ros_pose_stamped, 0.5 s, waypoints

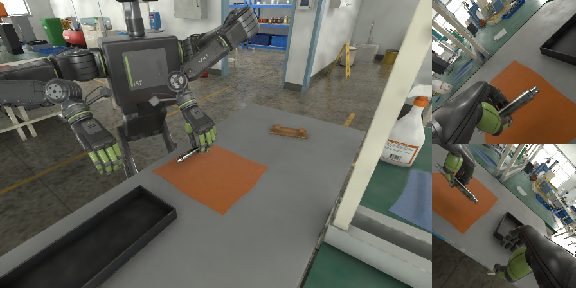R 413 -223 891, 0 0 -100, 92 40 0, 39, tips 15 20 124, 21 74 125, 4 75 125, -12 75 122, -28 77 109. L 439 45 867, -1 1 -100, -97 -25 1, 20, tips 15 -28 124, 21 -63 125, 4 -63 125, -12 -63 122, -27 -60 109. Base. Camera 1029 -215 1286, -74 41 -53, 49 87 -1
right_pose: {position: {x: 0.4133, y: -0.2228, z: 0.8905}, orientation: {x: -0.548, y: -0.836, z: 0.001, w: 0.001}}
right_gripper: {position: 0.0393}
right_thumb: {thumb_x: 0.0152, thumb_y: 0.0199, thumb_z: 0.1245}
right_index: {index_x: 0.0209, index_y: 0.0739, index_z: 0.1252}
right_middle: {middle_x: 0.0042, middle_y: 0.0745, middle_z: 0.1251}
right_ring: {ring_x: -0.0122, ring_y: 0.0755, ring_z: 0.1217}
right_little: {little_x: -0.0277, little_y: 0.0769, little_z: 0.1091}
left_pose: {position: {x: 0.4392, y: 0.0446, z: 0.8666}, orientation: {x: 0.790, y: -0.613, z: -0.006, w: 0.001}}
left_gripper: {position: 0.0198}
left_thumb: {thumb_x: 0.0152, thumb_y: -0.0284, thumb_z: 0.1240}
left_index: {index_x: 0.0210, index_y: -0.0634, index_z: 0.1251}
left_middle: {middle_x: 0.0038, middle_y: -0.0629, middle_z: 0.1254}
left_ring: {ring_x: -0.0124, ring_y: -0.0627, ring_z: 0.1215}
left_little: {little_x: -0.0271, little_y: -0.0599, little_z: 0.1092}
base: {forward: 0.0000, left: 0.0000, turn_left: 0.000}

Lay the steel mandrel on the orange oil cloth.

right_pose: {position: {x: 0.4133, y: -0.2230, z: 0.8905}, orientation: {x: -0.549, y: -0.836, z: 0.001, w: 0.000}}
right_gripper: {position: 0.0397}
right_thumb: {thumb_x: 0.0153, thumb_y: 0.0195, thumb_z: 0.1245}
right_index: {index_x: 0.0208, index_y: 0.0738, index_z: 0.1253}
right_middle: {middle_x: 0.0038, middle_y: 0.0744, middle_z: 0.1252}
right_ring: {ring_x: -0.0123, ring_y: 0.0760, ring_z: 0.1216}
right_little: {little_x: -0.0276, little_y: 0.0776, little_z: 0.1091}
left_pose: {position: {x: 0.4329, y: 0.0246, z: 0.8689}, orientation: {x: 0.714, y: -0.701, z: -0.004, w: 0.003}}
left_gripper: {position: 0.0051}
left_thumb: {thumb_x: 0.0141, thumb_y: -0.0486, thumb_z: 0.1171}
left_index: {index_x: 0.0205, index_y: -0.0519, index_z: 0.1213}
left_middle: {middle_x: 0.0045, middle_y: -0.0557, middle_z: 0.1226}
left_ring: {ring_x: -0.0121, ring_y: -0.0597, ring_z: 0.1206}
left_little: {little_x: -0.0271, little_y: -0.0593, little_z: 0.1091}
